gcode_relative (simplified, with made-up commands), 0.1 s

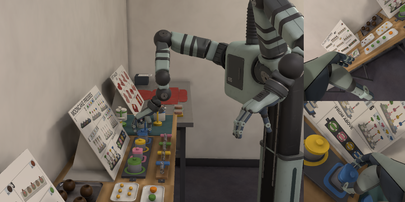R 465 -222 46, 1 1 -100, 94 -33 0, 42, tips 12 11 104, 20 65 105, 5 66 105, -8 36 47. L 308 470 273, 0 0 -100, -100 0 0, 81, tips 13 10 103, 18 -89 104, 3 -89 105, -11 -90 102. Base. Camera 805 1329 625, -23 -94 -26, -97 25 -2

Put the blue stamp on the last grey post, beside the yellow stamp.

T1 G91 G1 X-0.1 Y-0.3 Z-2.2 A0.0 B0.0 C0.0 S26.8
T1 M100 (thumb) 1.2 0.1 -0.1
T1 M100 (ring) 0.0 1.0 0.1
